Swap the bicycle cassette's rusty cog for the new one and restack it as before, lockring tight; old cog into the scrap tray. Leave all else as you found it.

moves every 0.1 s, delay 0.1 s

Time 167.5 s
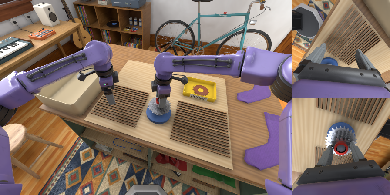C550 R519622353500600500523500403055e583544304 L461613355500600501481500598094e398567300 E500550

R501501501500430500500e510521505
R501502500500430500500
R500501500500430500500
R500501500500430501500e508521503
R500501500500432501500
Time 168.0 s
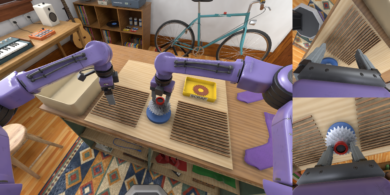C550 R519622353500600499595500467055e587554307 L461613355500600501481500598094e398567300 E500550

R501502500500441501500
R501502500501454500500
R500502500501472500500
R500501500500486500500
hold
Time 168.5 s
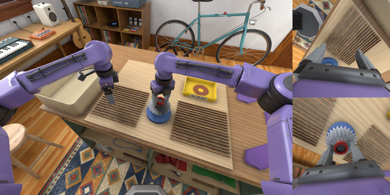C550 R519622353500600500590500544055e589560308 L461613355500600500481500598094e398567300 E500550

hold
hold
R500501500500500500469
hold
hold
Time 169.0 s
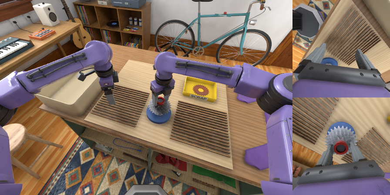C550 R519622353500600499588500547054e589560308 L461613355500600500481500598094e398567300 E500550

hold
R501501500500502500500
R501501500500512500500e501497499
R501501500500524500500
R501501500500542500500
R501501500500556500500e495482498
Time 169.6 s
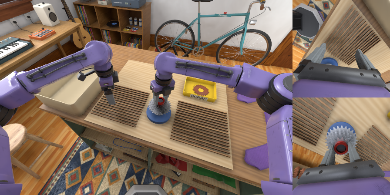C550 R519622353500600499593501538041e589560308 L461613355500600500481500598094e398567300 E500550

R501501500500565500500
R501501500500569499500
R501501500500570499500e492476495
R501501500500570499500
R501501500499570499500
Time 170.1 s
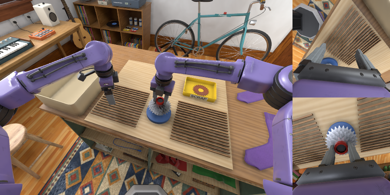C550 R519622353499600500588500453041e587552306 L461613355500600500481500598094e398567300 E500550

R501501500499570499500e489476494
R501501500499571499500
R502501500499571499500
R502501500499570499500e484476492
R502501499499570499500
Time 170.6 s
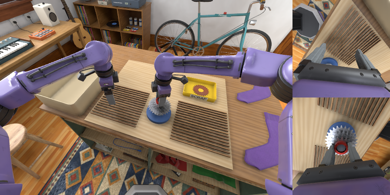C550 R518622353499600500507500400041e582543304 L461613355500600500481500598094e398567300 E500550

R502501499499570500500
R502501499499570500500e480477491
R501501499498570500500
R501501499498570500500
R501501499499571500500e476480489
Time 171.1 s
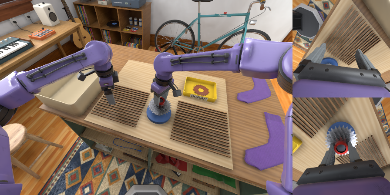C550 R519622353500600501420500441041e575533300 L461613355500600500481500598094e398567300 E500550

R501501499499571500500
R501501499499570500500
R501501499499570500500
R501501499499570500500e473485487
R501501499499570500500
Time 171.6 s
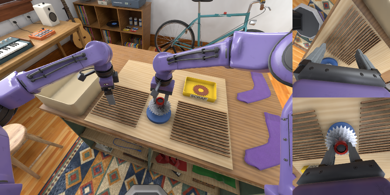C550 R519622353500600500407500537041e564526296 L461613355500600500481500598094e398567300 E500550

R501501499499570499500
R501501499499568499500
R500501499500559499500e475494488
R500501499500546499500
R500501499499528499500
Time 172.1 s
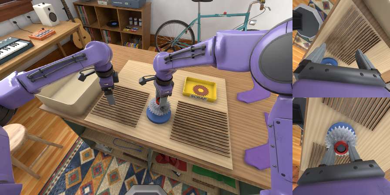C550 R519622353499600500478500598041e552522291 L461613355500600500481500598094e398567300 E500550

hold
hold
R500501500499501500500
hold
hold
R500501500500489500514
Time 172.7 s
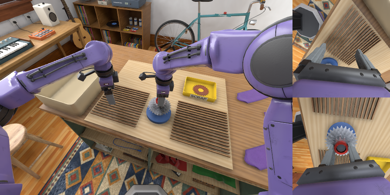C550 R519622353499600500503500600041e549522290 L461613355500600500481500598094e398567300 E500550

R500501499500476500500
R500501499499458500500
R501501500499444500500
R501501501500435500500e530506511
R502502501500431500500
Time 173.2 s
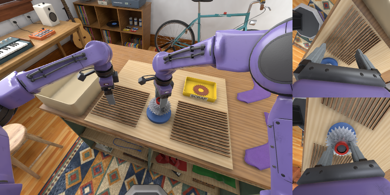C550 R519622353500600499465500594055e553523292 L461613355500600501481500598094e398567300 E500550

R501502500500430500500
R501501500500430500500
R500501500500430501500e531513511
R500501500500430501500
R501502500500430501500
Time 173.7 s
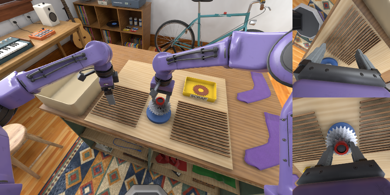C550 R519622353500600500402500521055e565527297 L461613355500600501481500598094e398567300 E500550

R501501500500430501500e527518509
R501501500500430500500
R500501500501431500500e523521509
R500501501501431500500
R500501500500430501500
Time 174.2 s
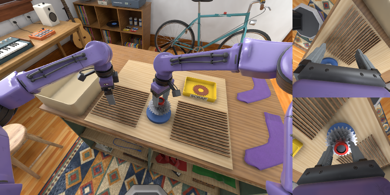C550 R519622353500600499430499429055e576535301 L461613355500600501481500598094e398567300 E500550

R501501500500430500500e518521507
R501502500500430500500
R501502500500430500500
R500502500500430501500e513522505
R500501500500430501500
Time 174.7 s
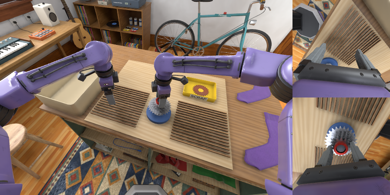C550 R519622353500600499523499403055e583545305 L461613355500600501481500598094e398567300 E500550

R500501500500430501500e510522505
R501501501501430500500
R501502500501430500500e509521504
R501502500501430500500
R500501500500432501500
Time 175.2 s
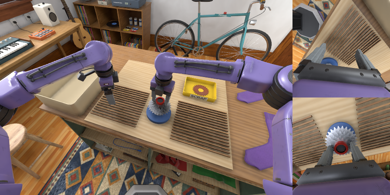C550 R519622353500600500595500467055e587554307 L461613355500600501481500598094e398567300 E500550

R500501500500442501500e505517502
R500501501500454500500
R501502500500472500500
R501501500500486500500
hold
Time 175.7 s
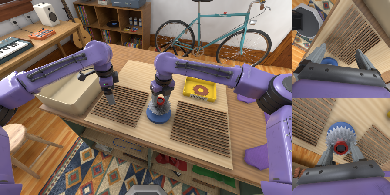C550 R519622353500600500590500544055e589561308 L461613355500600500481500598094e398567300 E500550

R500501500
hold
R500502500500500500469
hold
hold
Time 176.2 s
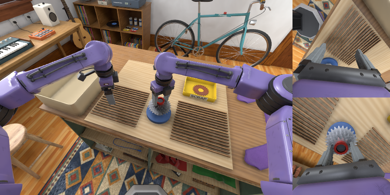C550 R519622353500600499588501547042e589561308 L461613355500600500481500598094e398567300 E500550

hold
R501501500500502500500
R501501500500511500500
R501501500500524500500
R501501500500542500500e497485498
R501501500500556499500
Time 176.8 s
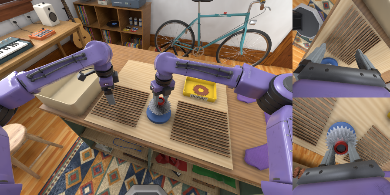C550 R519622353499600500593501538041e589560308 L461613355500600500481500598094e398567300 E500550

R501502500500565499500e494480497
R501502500499569499500
R501502500499570499500
R501502500499570499500e491476495
R501502500499570499500
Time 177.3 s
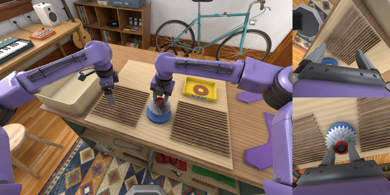C550 R519622353499600500588501452041e587552306 L461613355500600501481500598094e398567300 E500550

R501502500499570499500
R501502500499570499500e487476494
R502502500499570499500
R502502500499570500500
R502502499499571500500e484477492
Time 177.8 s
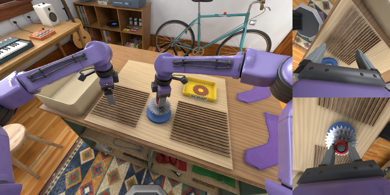C550 R519622353499600501507501400041e583543304 L461613355500600501481500598094e398567300 E500550

R502502499498571500500
R501502499498570500500
R501502499498570500500e479478490
R501501499499570500500
R501501499499570500500
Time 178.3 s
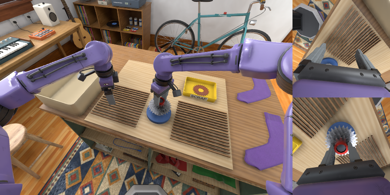C550 R519622353500600500419500441041e575534301 L461613355500600500481500598094e398567300 E500550

R501501499499570500500e476481488
R501501499499570500500
R501501499499570500500
R501501499499570500500e473485487
R501501499499570500500
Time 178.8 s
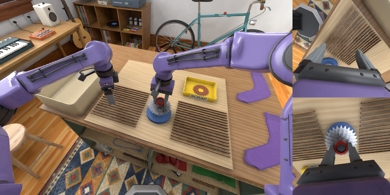C550 R519622353500600500407500536041e564526296 L461613355500600500481500598094e398567300 E500550

R501501499499570499500
R500501499499568499500e471491486
R500501499499559499500
R500501499499546499500
R500501499499529499500
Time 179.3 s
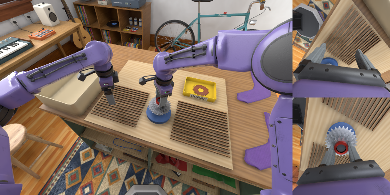C550 R519622353499600500478500598041e553522291 L461613355500600500481500598094e398567300 E500550

hold
hold
hold
hold
R500501500499489500514
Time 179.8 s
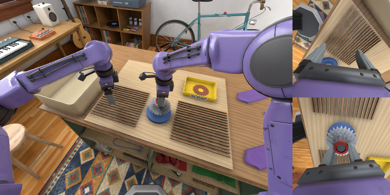C550 R519622353500600500503500600041e549522290 L461613355500600500481500598094e398567300 E500550

R500501500500476500500
R500501499500458500500
R501502500500445500500e527503509
R501502500500437500500
R502501501500433500500
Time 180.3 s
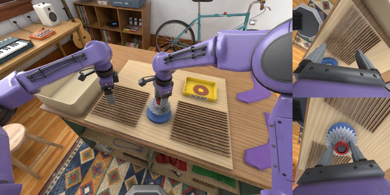C550 R519622353500600500457500590055e553523292 L461613355500600501481500598094e398567300 E500550

R501501501500432500500
R501501500500432500500e531512511
R500501500500432501500
R501501500500432501500
R501501500500432500500
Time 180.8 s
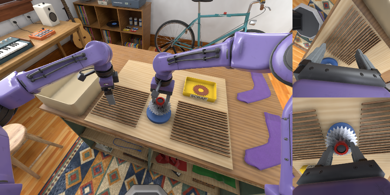C550 R519622353500600500401500515055e566527297 L461613355500600501481500598094e398567300 E500550

R500501500500432500500e525518510
R500501500500432500500
R500502501500432500500
R501502501500432501500
R501502500500432501500e520521507
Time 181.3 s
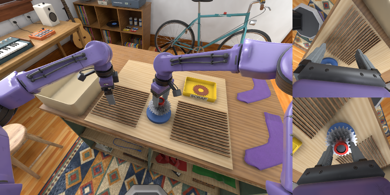C550 R519622353500600499433500426055e576535301 L461613355500600501481499598094e398567300 E500550

R501501500500432501500
R500501500501432500500
R500501500501432500500e515521506
R500502500501432500500
R500502500500432500500
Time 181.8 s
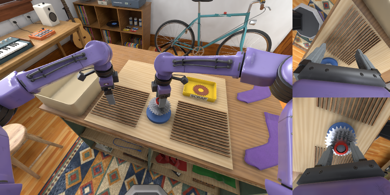C550 R519622353500600500524500403055e583544304 L461613355500600501481500598094e398567300 E500550

R501502500500432500500e511521504
R501501500500432501500
R500501500500433501500
R501501500500442500500
R500501500500455500500e505513502
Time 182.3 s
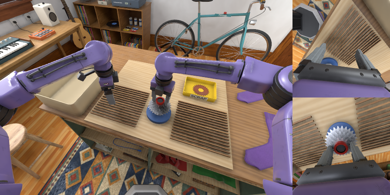C550 R519622353500600499594500465055e587553307 L461613355500600500481500598094e398567300 E500550

R500501500500473500500
R500502500500487500500
hold
hold
hold
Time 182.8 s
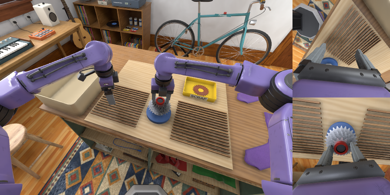C550 R519622353500600499600500497055e588557307 L461613355500600500481500598094e398567300 E500550

R500501500500500501469
hold
hold
R501501500500500500500
R501501500500502500490
R501501500500512500490
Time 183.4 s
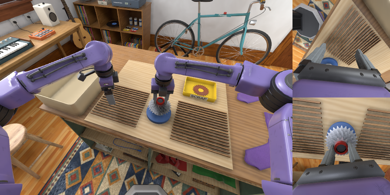C550 R519622353500600499600500497041e589557307 L461613355500600500481500598094e398567300 E500550

R501501500500525500490
R501501500500542500500
R501501500500555500500e495481496
R501501500500564499500
R501501500500567499500
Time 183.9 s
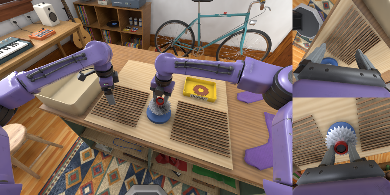C550 R519622353499600500587500450041e588553307 L461613355500600500481500598094e398567300 E500550

R501501500499568499500e490477494
R501501500499568499500
R502501500499569499500
R502501500499569499500e486476493
R502501500499569500500
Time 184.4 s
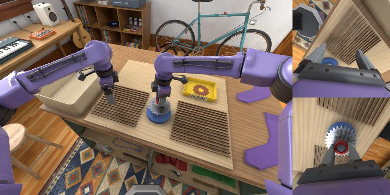C550 R518622353499600500507500400041e583544304 L461613355500600500481500598094e398567300 E500550

R502501499499569500500
R502501499499569500500e482477491
R502501499499569500500
R501501499499568500500
R501501499499568500500e478480490
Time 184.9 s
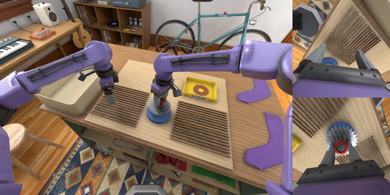C550 R519622353500600501421500439041e576535301 L461613355500600500481500598094e398567300 E500550

R501501499499569500500
R501501499499569500500
R501501499499569500500
R501501499499567500500e476484488
R501501499499559500500
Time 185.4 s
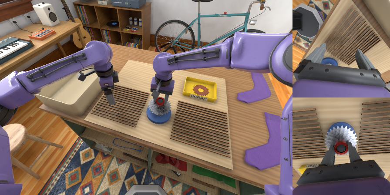C550 R519622353500600500405500532041e566527297 L461613355500600500481500598094e398567300 E500550

R501501499500549500500
R501501499500541500500
R500501499500537499500
R500501499500537499500
R500501499500536499500
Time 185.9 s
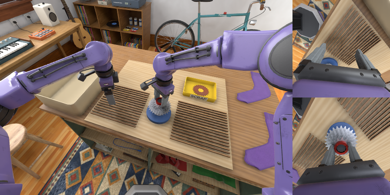C550 R519623353500600500446500584042e558524294 L461613355500600500481500598094e398567300 E500550

R500501499499537500500e487496493
R500501499499537500500
R500501499499537500500
R500501499499535500500
R500501500499525500500
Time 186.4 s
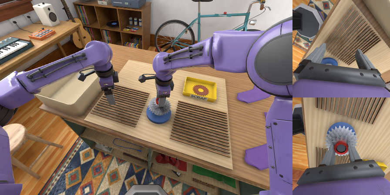C550 R519622353500600500495500600041e551522291 L461613355500600500481500598094e398567300 E500550

hold
hold
hold
hold
R500501500500502500528
hold
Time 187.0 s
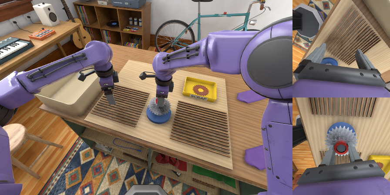C550 R519622353500600500510500599041e548522290 L461613355500600501481500598094e398567300 E500550

hold
hold
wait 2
R501498500
R501491500
R503479498500499500500
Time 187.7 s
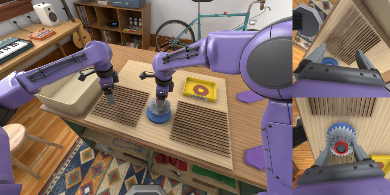C550 R519622353500600500512500599069e548522290 L461613355500600500481500598094e398567300 E500550

R506466495500497500500
R516456489500492500500e523476476
R529450480500485500500
R542454470499477500500
R553464462499471500500
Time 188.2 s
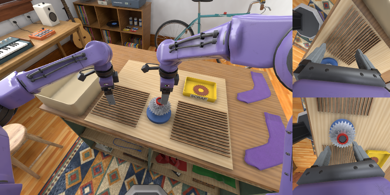C550 R523608350500600500504500600069e554515283 L461613355500600500481500598094e398567300 E500550

R559477457499468500524
R561489456499467500500e564487456
R559497457499467500500e566496459
R555502459499469500500e583513467
R548503464499473500500e594531475
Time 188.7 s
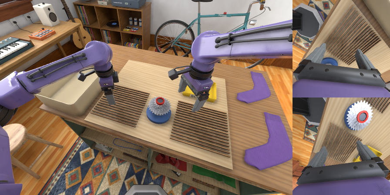C550 R546598334499600500462500593093e578507265 L461613355500600500481500598094e398567300 E500550

R538503472500479499500e587541484
R527503482500486499500e565539490
R515502491500492499500e538528496
Re519516500
hold
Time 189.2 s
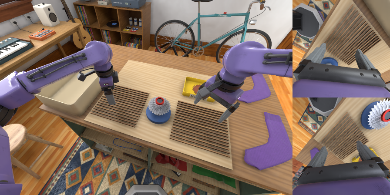C550 R560598323499600500438499578093e608520258 L461613355500600500481500598094e397567300 E500550

hold
R501502500
hold
hold
hold
